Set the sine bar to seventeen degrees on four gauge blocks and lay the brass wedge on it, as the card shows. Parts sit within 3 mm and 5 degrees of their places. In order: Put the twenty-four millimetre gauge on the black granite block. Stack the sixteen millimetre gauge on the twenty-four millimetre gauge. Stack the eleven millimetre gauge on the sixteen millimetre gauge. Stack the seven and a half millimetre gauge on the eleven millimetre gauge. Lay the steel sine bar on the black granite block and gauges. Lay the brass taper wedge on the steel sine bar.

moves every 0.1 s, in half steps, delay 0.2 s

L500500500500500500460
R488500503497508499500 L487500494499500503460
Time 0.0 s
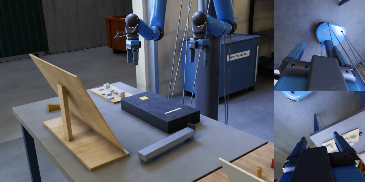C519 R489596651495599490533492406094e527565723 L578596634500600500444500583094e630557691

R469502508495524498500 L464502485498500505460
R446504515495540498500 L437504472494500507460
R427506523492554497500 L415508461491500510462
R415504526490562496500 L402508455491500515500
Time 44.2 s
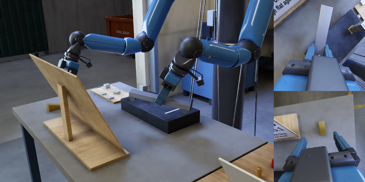C519 R411601565463588471438500578094e507560609 L517597508454585524537494593032e607563541

L499480552501534508500
L502478553501534508500
L504478552501534508500
L501478551501534508500
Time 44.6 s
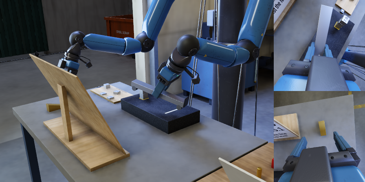C519 R410601565463588471438500578094e507560609 L516594520458583537561496579032e606563542

L501482549501532508500
L501496540502526506500
L502512532502520504500
L502516516501510502500
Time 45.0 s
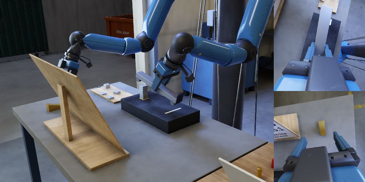C519 R411601565463588471438500578094e507560609 L516593530464581547579499562032e604563543

L504512505
L504502498501500502500
L504498498
hold
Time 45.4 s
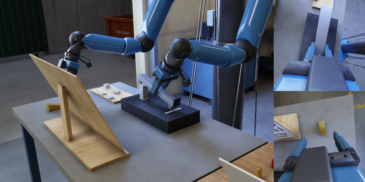C519 R410601565463588471438500578094e507560609 L516597532466580549582500558032e605563544

hold
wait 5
L503490501
L503490503
hold
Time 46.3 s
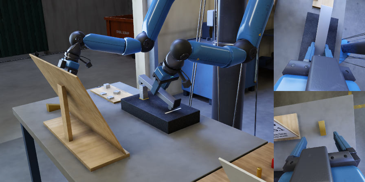C519 R411601565463588471438500578094e507560609 L516597532465580548581500558032e605563544

hold
hold
L502498499503500501500
L504502498
L504502498
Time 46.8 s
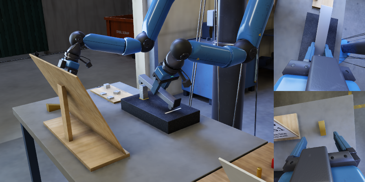C519 R411601565463588471438500578094e507560609 L516597533465580549582500558032e605563544

L503500501
hold
hold
hold
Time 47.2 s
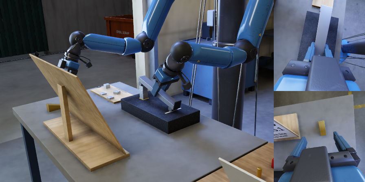C519 R411601565463588471438500578094e507560609 L517599532465580549582500558032e605563544

R501498502500500500460 L501500502500500500516
R501498502500500500460
R501498502500500500460
hold
R500500500
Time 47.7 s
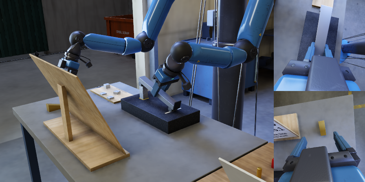C519 R411600565463588471438500578094e507560609 L516599533465580549582500558040e605563544

R500500500500500500468 L502500499
L502500499
R502498499
R500498500498500501500 L502496499
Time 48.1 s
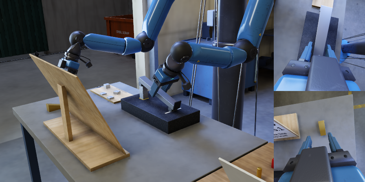C519 R411601565463589471438500578052e507560609 L517599533465580549582500558048e605563544

R493502499496500506500 L500476500
R485508500492500512500 L503454501
R477514501487498516500 L514440497496500500500
R472518500484498519500 L528438489489496500500
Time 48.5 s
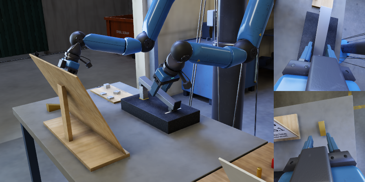C519 R409601565461587469438500578048e508560609 L517596533465580549581500558048e605563544

R477524501485500517500 L555470480480492499500
R487532501491500510500 L579506472473490498500
R496528500496500506500 L590522468469488498500
R500518500 L593526464466486496500
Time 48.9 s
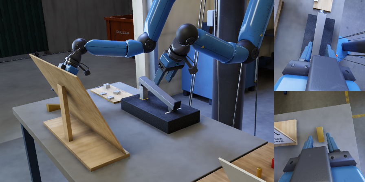C519 R404606565451578460437500578048e509561612 L526587529463585538579507561048e613566547

R500508500 L593526464466486496500
R500504500 L592526465466488496500
L592526465464488497500
L593524464464486497500
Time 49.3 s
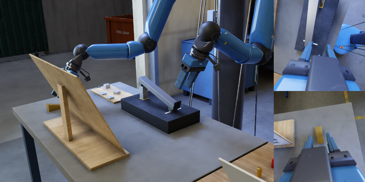C519 R404610565450577460437500578048e510561612 L546592521462592512573521565048e630569558

L593524464467486498500
L592522465467488498500
L579518470471488497500
L562516477477490496500
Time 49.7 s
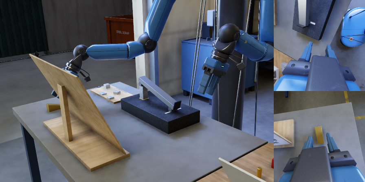C519 R404610565450577460437500578048e510561612 L566597513463592485566537565048e647567573

L542512485484494498500
L524506490491496499500
L513502495496498500500
L506502498
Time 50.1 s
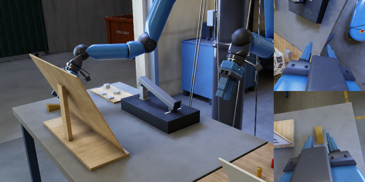C519 R404610565450577460437500578048e510561612 L578600509466589470563546563048e654564581

L502502499497500499500
hold
hold
hold
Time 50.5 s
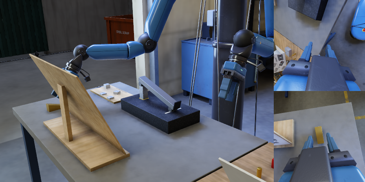C519 R404610565450577460437500578048e510561612 L579600508466588467563547562048e655564582

hold
hold
hold
L499500498
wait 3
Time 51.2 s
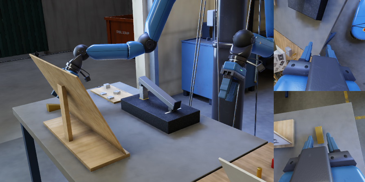C519 R404610565450577460437500578048e510561612 L578600508466588467563547562048e655564581

R490510491
R480524482
R479536480
R483542485
R490534491
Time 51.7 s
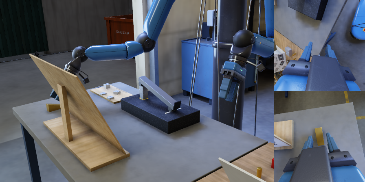C519 R401614562450577460437500578048e505559610 L579600508466588467563547562048e655564581

R497520497
R500508500
hold
hold
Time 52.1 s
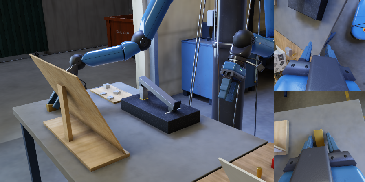C519 R399620561450577460437500578048e503558609 L578600508466588467563547562048e655564581

hold
R500500500499500498460 L500500500
R500500500499500498460
R500498500500500500460
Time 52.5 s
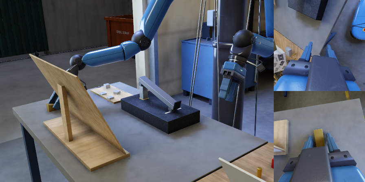C519 R399620561450577459437500578048e503558609 L578600508466588467563547562048e655564581

hold
hold
R500500500500500500463
hold
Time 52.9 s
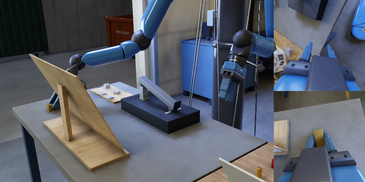C519 R399620561450577459437500578028e503558609 L578600508466588467563547562048e655564581

hold
R500496500
R500476500
R504452500
R523430497500494500500
R549424493502486499500
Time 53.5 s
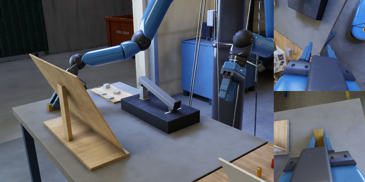C519 R399617561451577460437500578028e504558609 L578601508466588467563547562048e655564581

R575432489504478498500
R594444486504472498500
R600450485504470498500
R599452484506468498500
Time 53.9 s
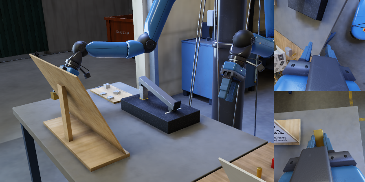C519 R412603559457579456428500570028e514563612 L578600508466588467563547562048e655564581

R600456481506468498500
R603458478506468498500
R604462475506468498500
R605466472506466498500
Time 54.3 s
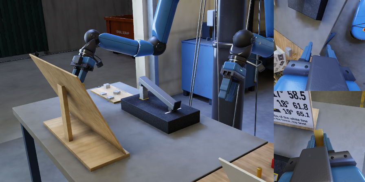C519 R434593555469581451414498551028e525567614 L578600508466588467563547562048e655564581

R606472470506466498500
R606474468506466498500
R604478464506466498500
R605482462506464498500
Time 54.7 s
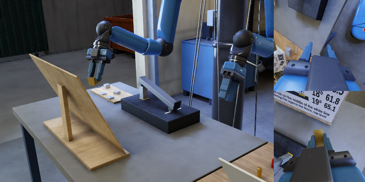C519 R457587549482584449404497529028e532568615 L578600508466588467563547562048e655564581

R605484462506464498500
R605488460506464498500
R605492455506464500500
R602494454506464500500
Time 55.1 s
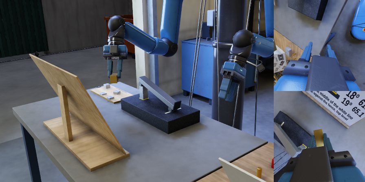C519 R479583541497587450400498503028e537568615 L578600508466588467563547562048e655564581

R602500452504464500500
R598504449504464500500
R596510448506466500500
R594516445506466500500
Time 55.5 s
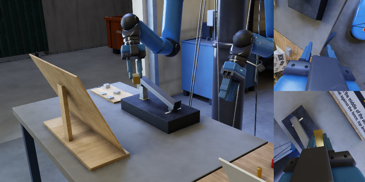C519 R501584531509589455403498476028e538568613 L578600508466588467563547562048e655564581

R593520443504466500500
R588520445504468500500
R571528456504474500500
R550534469502480499500
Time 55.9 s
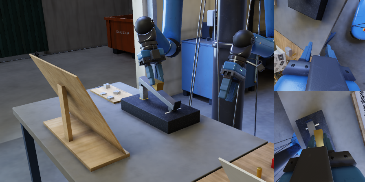C519 R521588518519591464412499453028e538567606 L578600508466588467563547562048e655564581

R526530483
R509520494500496500500
R502510499
R501504502
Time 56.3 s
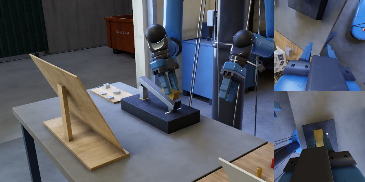C519 R530595512523592468418500443028e539567604 L578601508466588467563547562048e655564581

hold
hold
hold
hold
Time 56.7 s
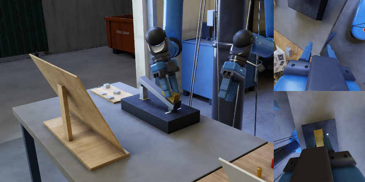C519 R530596513523592468418500442028e539567604 L578600508466588467563547562048e655564581

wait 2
R501504502
R503508501
R504508500
R504504498
R502502499
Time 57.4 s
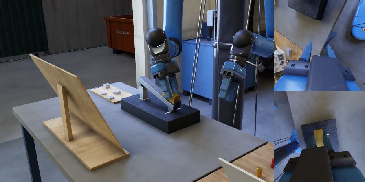C519 R531598513523592468418500442028e539567605 L578600508466588467563547562048e655564581

hold
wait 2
R502500499500500500520
hold
hold
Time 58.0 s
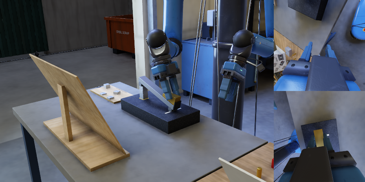C519 R531598512523592468418500442028e539567605 L578600508466588467563547562048e655564581

hold
hold
hold
R499488503
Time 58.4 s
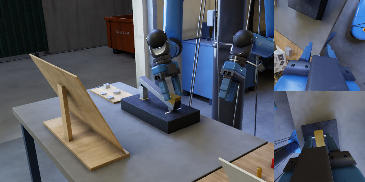C519 R531598512523592468418500442048e539567604 L579600508466588467563547562048e655564581

R497468503
R497448508497500499500
R497432514
R496430532496500502500
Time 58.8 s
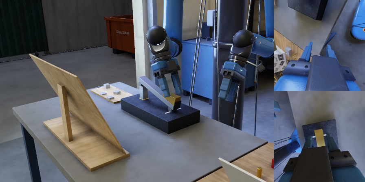C519 R531592513523592467418500442048e539567604 L578600508466588467563547562048e655564581

R497438555490500502500
R498448574486500502500
R497456583486500502500
R497464577487500501500
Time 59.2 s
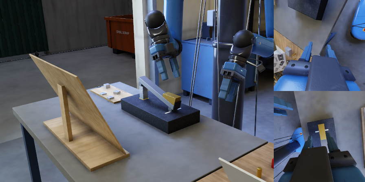C519 R530578524522589461418495443048e540568611 L578601508466588468563547562048e655564581

R499472561489500500500
R499480541492500501500
R501488523
R501494513
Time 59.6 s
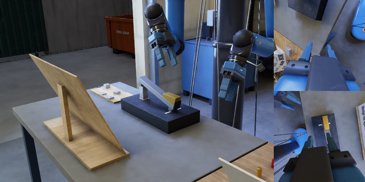C519 R529571538521586453418489444048e545569623 L578600508466588467563547562048e655564581

R500498506
R500500504
R499500503498500501500
hold
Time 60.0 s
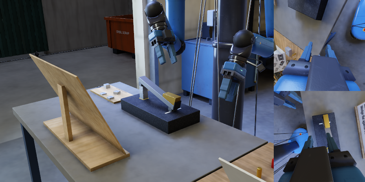C519 R530571540521586453418489444048e546569624 L578600508466588467563547562048e655564581

hold
hold
hold
hold
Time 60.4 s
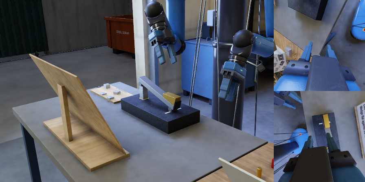C519 R529571540520585452418488444048e546569625 L578600508466588467563547562048e655564581

hold
hold
hold
hold
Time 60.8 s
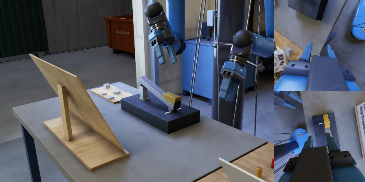C519 R529571540520585452418488444048e546569625 L578600508466588467563547562048e655564581

hold
hold
hold
hold
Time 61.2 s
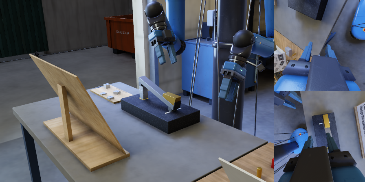C519 R529571540520585452418488444048e546569625 L578600508466588467563547562048e655564581

done
